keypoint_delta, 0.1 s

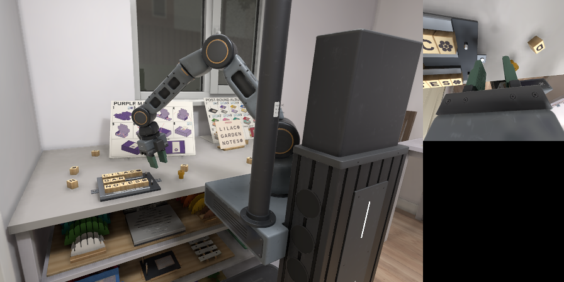R -193 313 840, 22 97 11, 62 -22 76, 35. Base. Camera 1119, 1 26 97, 100 -3 0

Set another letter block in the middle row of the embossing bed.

R538498528470501505496507477 B500500500
